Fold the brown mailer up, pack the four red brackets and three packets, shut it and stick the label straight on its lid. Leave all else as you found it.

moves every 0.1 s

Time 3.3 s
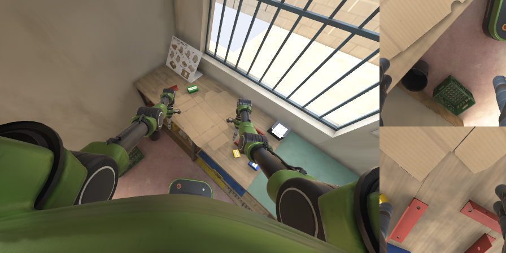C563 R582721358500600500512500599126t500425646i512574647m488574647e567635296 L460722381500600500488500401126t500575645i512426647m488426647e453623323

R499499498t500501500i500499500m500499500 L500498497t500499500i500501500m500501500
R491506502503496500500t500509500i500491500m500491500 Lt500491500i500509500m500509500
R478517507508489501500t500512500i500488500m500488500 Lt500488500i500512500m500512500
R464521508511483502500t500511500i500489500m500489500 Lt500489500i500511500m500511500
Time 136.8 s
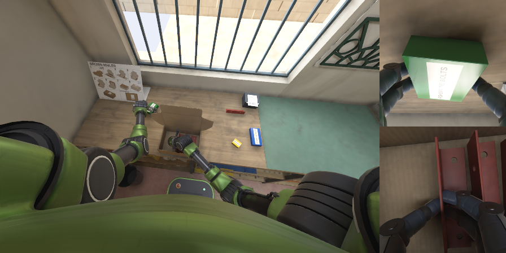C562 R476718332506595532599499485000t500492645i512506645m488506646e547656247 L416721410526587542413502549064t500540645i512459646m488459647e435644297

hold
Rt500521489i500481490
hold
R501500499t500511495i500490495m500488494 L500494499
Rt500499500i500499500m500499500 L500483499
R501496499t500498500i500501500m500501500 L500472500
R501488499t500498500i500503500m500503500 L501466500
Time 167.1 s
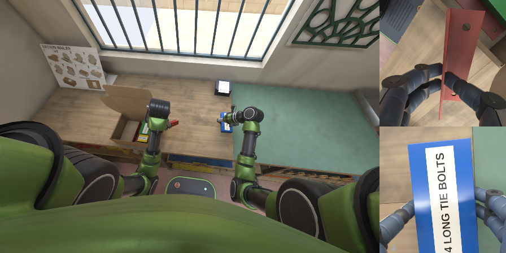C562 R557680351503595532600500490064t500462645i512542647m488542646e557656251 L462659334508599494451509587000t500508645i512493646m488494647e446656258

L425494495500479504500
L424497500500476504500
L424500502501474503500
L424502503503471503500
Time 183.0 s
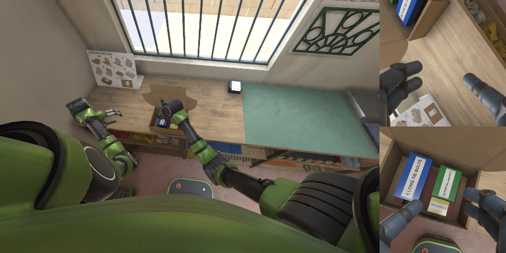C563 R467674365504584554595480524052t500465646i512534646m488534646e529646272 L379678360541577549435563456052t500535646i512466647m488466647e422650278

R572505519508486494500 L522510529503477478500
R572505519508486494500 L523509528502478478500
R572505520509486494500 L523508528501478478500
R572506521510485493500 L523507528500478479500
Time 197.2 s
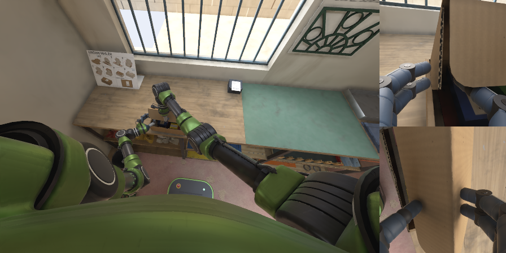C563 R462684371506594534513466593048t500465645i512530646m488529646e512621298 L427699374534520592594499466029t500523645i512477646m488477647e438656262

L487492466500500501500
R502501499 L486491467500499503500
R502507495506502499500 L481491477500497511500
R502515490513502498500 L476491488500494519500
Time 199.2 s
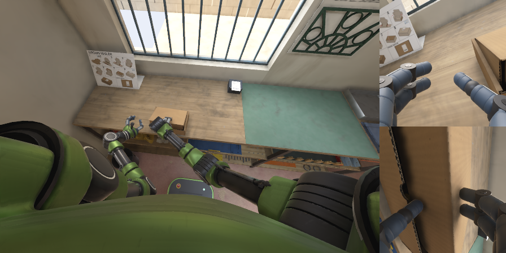C562 R461702362513565575510424564046t500466645i512529646m488528646e518642273 L405692364504531595585548481028t500523645i512478646m488477647e446656251

R502495495497501501500t500498500i500501500m500501500
R501494495497500501500t500497500i500503500m500503500
R501494494497500501500t500497500i500504500m500504500
R500494495497500501500t500495500i500508500m500509500
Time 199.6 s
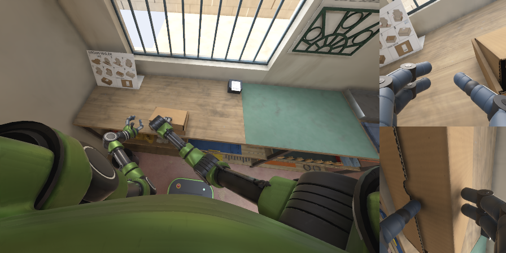C562 R461700360512568572511427567053t500462645i512532646m488532646e519642272 L405692364504531595585548481028t500523645i512478646m488477647e446656251

R500494494496500500500t500496500i500507500
R499496494497500500500t500499500i500506500
R499508494
R500522494501500500500
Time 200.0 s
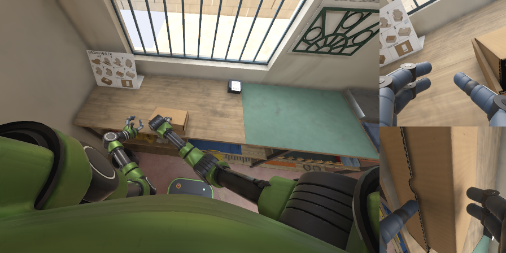C562 R460701358512570570511429569062t500460645i512538646m488538646e518642272 L405692364504531595585548481028t500523645i512478646m488477647e446656251

R501529495502500500500
R501529496503500500500
R501526498
R501522499
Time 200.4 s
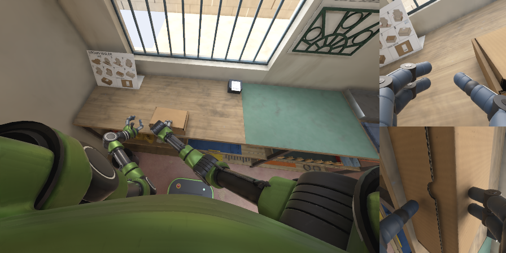C562 R460711358513568572511427567063t500460645i512540646m488540646e518642272 L405692364503531595585548481028t500523645i512478646m488477647e446656251

R501519499
R501518499i500499500
R502513499
Ri500498500
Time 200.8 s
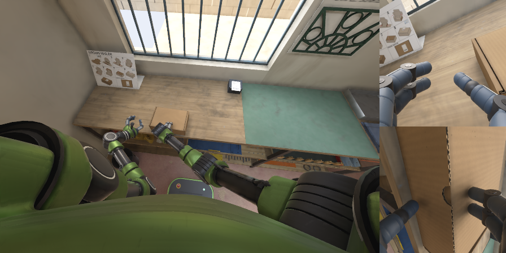C562 R460716358513568572511427567063t500460645i512540646m488540646e517641273 L405692364503531595585548481028t500523645i512478646m488477647e446656251

Ri500498501m500499501
hold
hold
R500488494t500508500i500499500m500499500
R499475489t500512500i500500499m500500499
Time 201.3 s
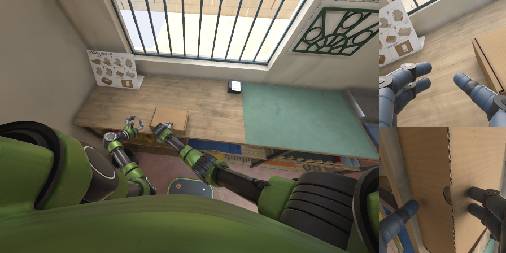C562 R460716357513568572511427567061t500461645i512539647m488539647e517642273 L405692364504531595585548481028t500523645i512478646m488477647e446656251

R498463485t500512500
R501459484t500512500i500501500m500501500
R514460485t500504499i500493500m500493500
R529461488t500502500i500497500m500497500
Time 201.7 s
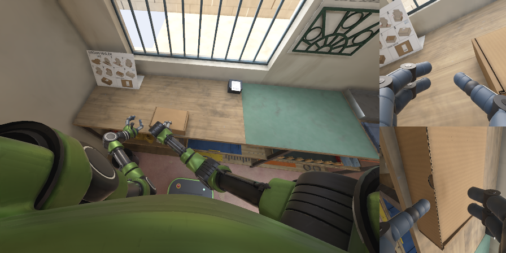C562 R461703352512568572511427567046t500475645i512539647m488539647e521645267 L405692364504531595585548481028t500523645i512478646m488477647e446656251

R544464491t500502500i500489500m500489500
R549468493i500488500m500488500
R537479495i500488500m500488500
R520489497t500505499i500497499m500497499
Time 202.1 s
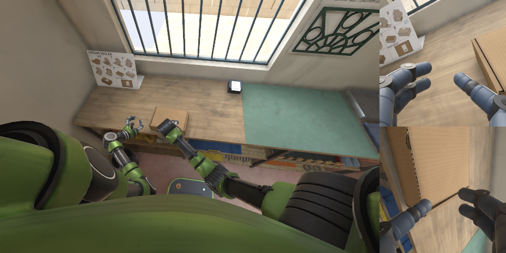C562 R475692350512569572511427568032t500477645i512526647m488526647e531651261 L405692364504531595585548481028t500523645i512478646m488477647e446656251

Rt500515495i500491497m500491497
R502499499t500501500i500499500m500499500
Rt500505498i500493499m500493499
Rt500492503i500500502m500501502
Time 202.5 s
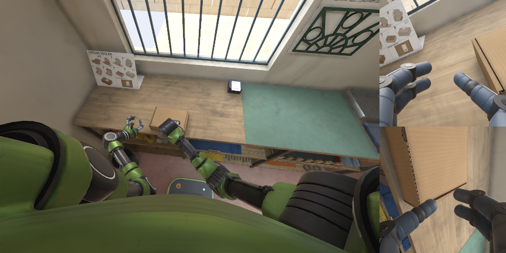C562 R477691350512568572511427567021t500484643i512521645m488522645e532651261 L405692364504531595585548481028t500523645i512478646m488477647e446656251

Rm500499501 B503501502
Ri500501501m500501501 B511504509
B523508520
B535513529
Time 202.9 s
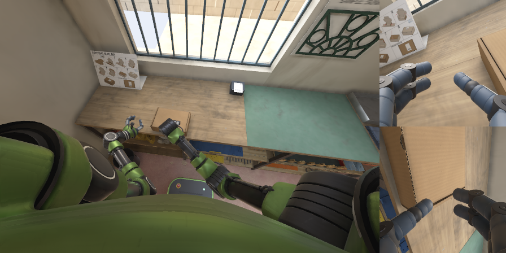C562 R476691351512568572511427567026t500478646i512521647m488521646e531651264 L404691365503531595585549481028t500523645i512478646m488477647e445657254

B544517536
B550519541
L499502502 B552520544
B552520544
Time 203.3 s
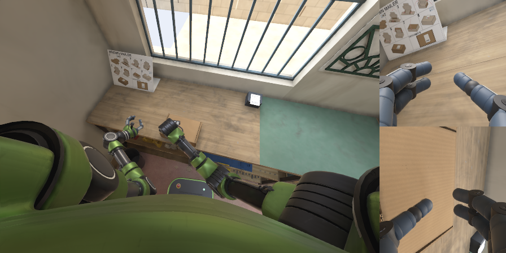C563 R476691350512568572511427567026t500478646i512521647m488521646e531651264 L404692364503531595585548481028t500523645i512478646m488477647e444656253

B548519541
B541516536
B532512528
B522508518
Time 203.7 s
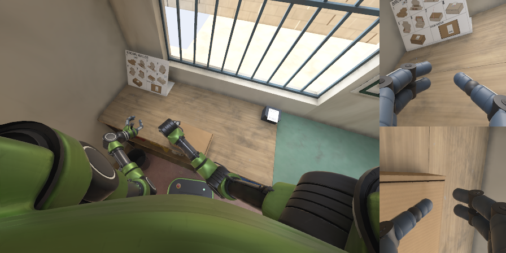C563 R477692348513568572511427568026t500478646i512521647m488521646e533651259 L405693363504531595585548481028t500523645i512478646m488477647e447656249

B510504508
hold
hold
hold
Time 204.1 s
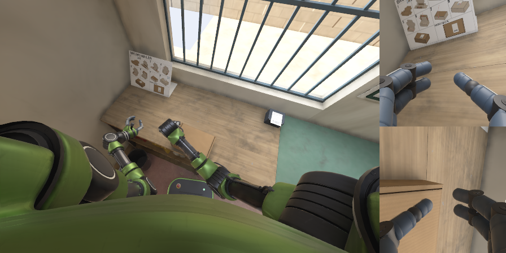C562 R477691349513568572511427567026t500478646i512521647m488521646e533651260 L405692363504531595585548481028t500523645i512478646m488477647e446656251

hold
hold
hold
hold
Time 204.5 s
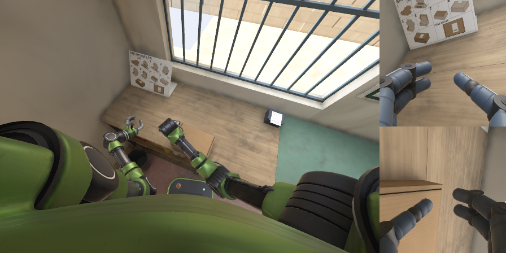C563 R477691350513568572511427567026t500478646i512521647m488521646e532651260 L405693364504531595585548481028t500523645i512478646m488477647e446656251

hold
hold
hold
hold
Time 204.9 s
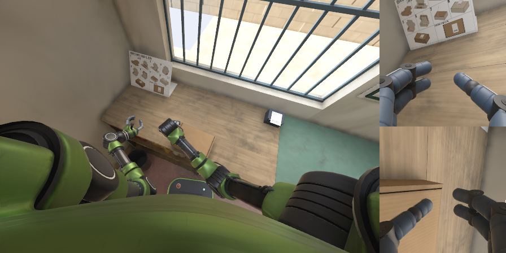C562 R477691350513568572511427567026t500478646i512521647m488521646e532651261 L405692364503531595585548481028t500523645i512478646m488477647e446656251

hold
R525503502501501500500
R550506504502502500500
R570508506503502500500
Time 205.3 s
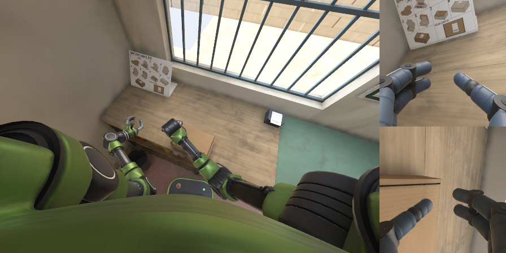C562 R484692350513568572511426567026t500478646i512521647m488521646e537652258 L405693364504531595585548481028t500523645i512478646m488477647e446656251

R575508506504502500500
R575508506504502499500
R574508505504503499500
R574507505504503498500
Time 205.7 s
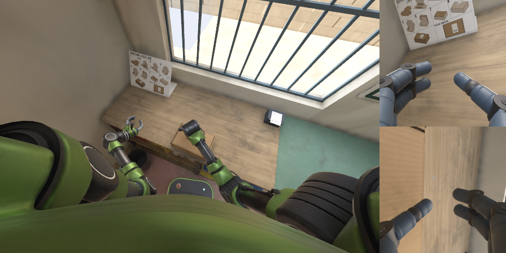C562 R508695353515565575513424564026t500478646i512521647m488521646e547656250 L404692364504531595585548481028t500523645i512478646m488477647e445656251

R574507504505503498500
R574507503505503498500
R575506502505504499500
R575506501505504499500
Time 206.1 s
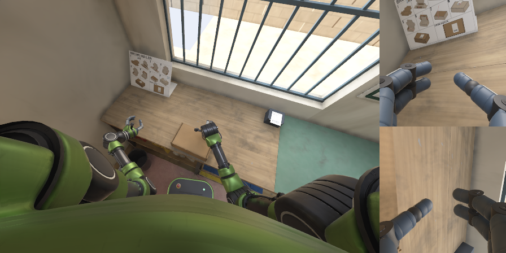C562 R534698355518561577514421559026t500478646i512521647m488521646e554656241 L404692364504531595585548481028t500523645i512478646m488477647e446656251

R575506501505504498500
R574506500505504498500
R574505500505504498500
R574505499505504498500
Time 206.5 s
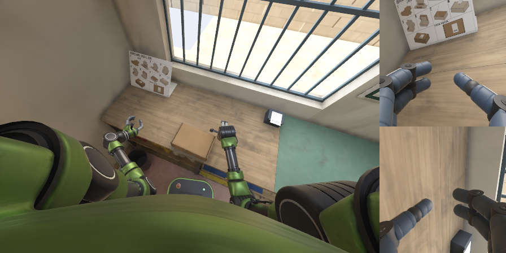C562 R560700356522556580515417554026t500478646i512521647m488521646e555656235 L404692364504531595585548481028t500523645i512478646m488477647e445656251

R575504499506504497500
R575504498506505497500
R575505497506505497500
R574504497506505497500
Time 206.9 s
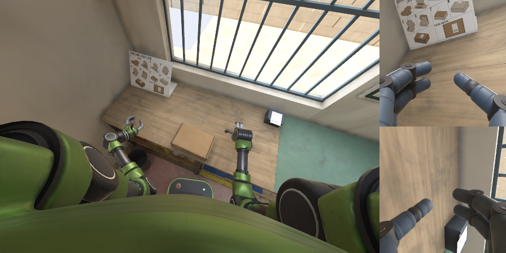C562 R585701356527550582515413548026t500478646i512521647m488521646e553656234 L404692364504531595585548481028t500523645i512478646m488477647e445656251

R574504497506505497500
R575504497507504497500
R575504496507504497500
R575504496507504497500
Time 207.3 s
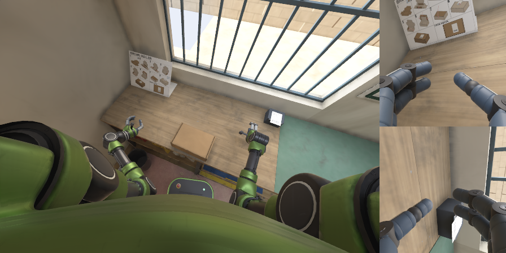C562 R611703355532543585514410540026t500478646i512521647m488521646e554656239 L404692364504531595585548481028t500523645i512478646m488477647e445656251

R575503495507505497500
R575503496507505496500
R575503496507504496500
R574504498508504496500
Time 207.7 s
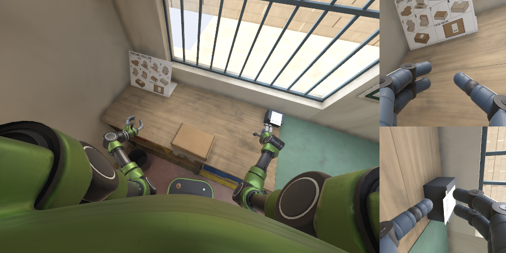C562 R636704354538534586512406532026t500478646i512521647m488521646e561656247 L404692364504531595585548481028t500523645i512478646m488477647e445656251

R570504499509504497500
R550502500
hold
R508499499501501499500
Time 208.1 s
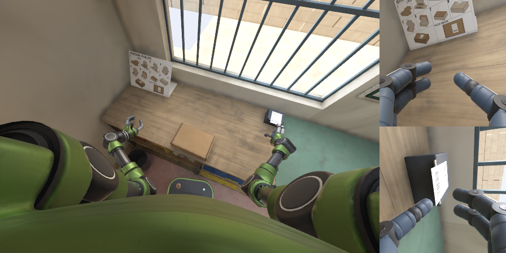C562 R655705354541526587511403524026t500478646i512521647m488521646e571654253 L404692364503531595585549481028t500523645i512478646m488477647e445656251

hold
hold
hold
R503506509
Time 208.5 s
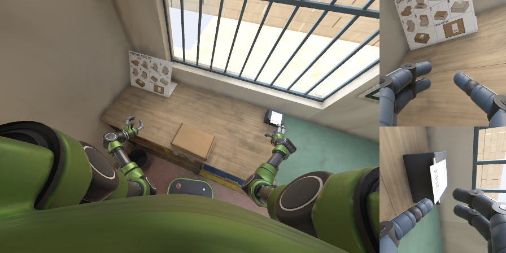C562 R656705354542526587510403524026t500478646i512521647m488521646e571654254 L404692364503531595585548481028t500523645i512478646m488477647e445656251

R506513517
R509516523
R509516523
R509513521
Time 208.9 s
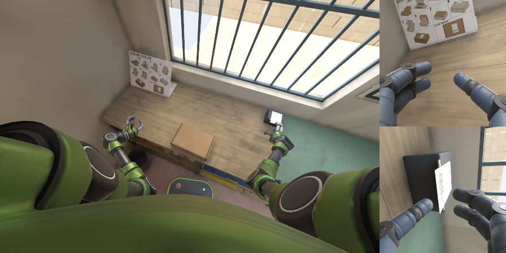C562 R658709359542525587510403523026t500478646i512521647m488521646e577651260 L404692364503531595585548481028t500523645i512478646m488477647e445656251

R508509519
R507506516
R507504514
R505502509
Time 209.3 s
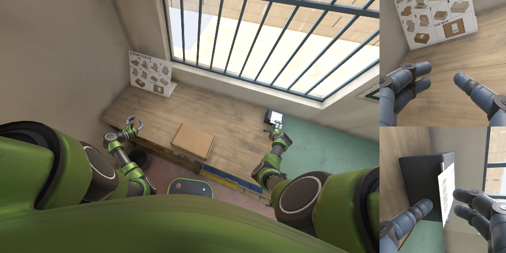C562 R661713367542525587510403523026t500478646i512521647m488521646e583647267 L404692364503531595585548481028t500523645i512478646m488477647e445656251

hold
hold
hold
hold
hold
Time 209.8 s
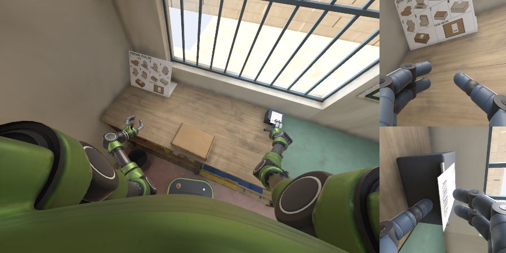C562 R662713368542526587510403524026t500478646i512521647m488521646e584646268 L404692364503531595585548481028t500523645i512478646m488477647e445656251

R499499500
R498499500
hold
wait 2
Rt500504500i500496500m500496500
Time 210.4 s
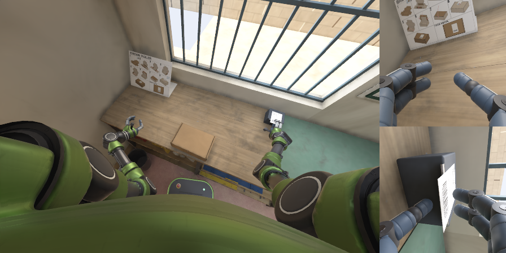C562 R661713368542526587510403524026t500478646i512521647m488521646e584647268 L404692364503531595585548481028t500523645i512478646m488477647e445656251

Rt500505500i500495500
Rt500505500i500495500m500495500
Rt500505500i500495500m500495500
Rt500505500i500495500m500495500
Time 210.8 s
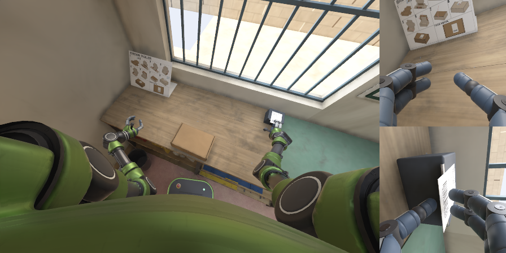C562 R661713368542526587510403524015t500484646i512516647m488516646e584647268 L404692364503531595585548481028t500523645i512478646m488477647e445656251

Rt500505500i500495500m500495500
Rt500505500i500495500m500495500
Rt500505500i500495500m500495500
Rt500505500i500495500m500495500
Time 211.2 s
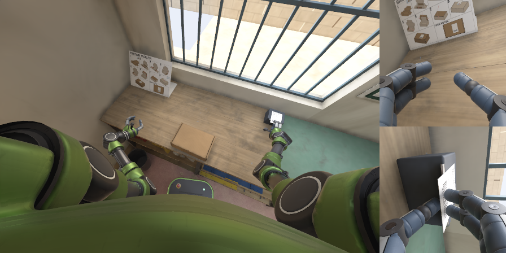C562 R661713368542526587510403524002t500491646i512509647m488510647e584647268 L404692364503531595585548481028t500523645i512478646m488477647e445656251

Rt500505500i500495500m500495500
Ri500495500m500495500
Rt500509495i500493496m500493497
Rt500519489i500486492m500486493
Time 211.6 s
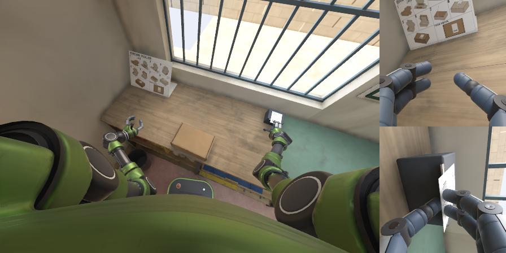C562 R661713368542525587510403523000t500492646i512508647m488507647e584647268 L404692364503531595585548481028t500523645i512478646m488477647e445656251

Rt500525483i500480488m500481489
Rt500524485i500480490
Rm500481490
Rt500522487
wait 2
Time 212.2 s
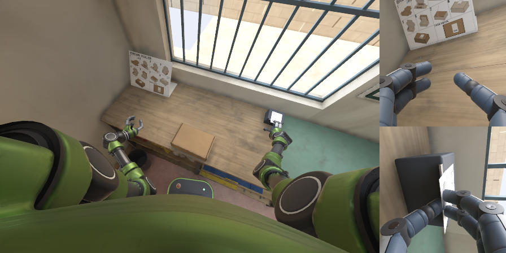C562 R662713369542525587510403523000t500495644i512507646m488507646e584647268 L404692364503531595585548481028t500523645i512478646m488477647e445656251

R500498498t500512494i500490496m500490496 Lt500496500i500505500m500505500
R500495497t500500499i500499500m500499500
R501490498499500501500t500498500i500501500m500501500 Lt500496500i500505500m500505500
R501486499498500501500i500502500m500502500 Li500501500m500501500
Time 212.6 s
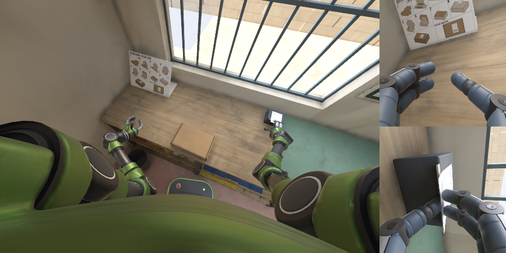C563 R662711368541526587510404524000t500492645i512507646m488507646e583647267 L404692364503531595585548481019t500519645i512482647m488482647e445656251

R502480500497501501500 Lt500495499i500504499m500505499
R502475502497501502500i500501500m500501500 Lt500497500i500502500m500503500
R502469504496500502500 Lt500495499i500504499m500505499
R502465505496500502500 Lt500500501i500501501m500500501
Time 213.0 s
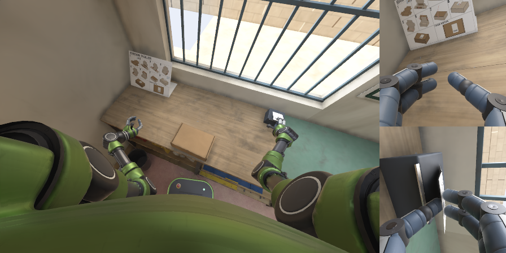C562 R662703369541531586512405528000t500492644i512509646m488508646e582647267 L404692364503531595585548481012t500515645i512485646m488486646e445656251

R499461500498500501500
R494458493501500499500t500501500
R480461485
R464466480502499500500
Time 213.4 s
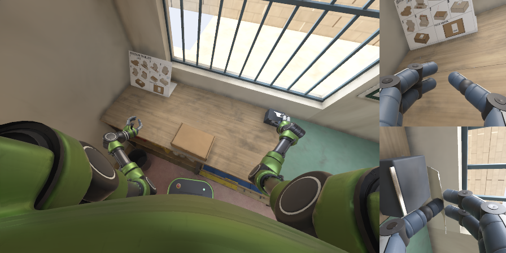C562 R659690367541531586512405529000t500493644i512509646m488509646e579650263 L404692364503531595585549481014t500516646i512485647m488485647e445656251

R447478478500499501500
R437490479498498502500i500499500
R431499480496498503500
R430503481495498504500
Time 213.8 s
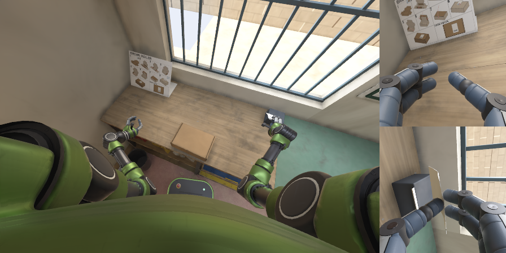C562 R638686360539535585514406532000t500493644i512509646m488509646e566655253 L404692364503531595585548481014t500516646i512485647m488485647e445656251

R430505481495498504500
R430505481495497504500t500500499
R430505480494496504500
R434504480494496505500
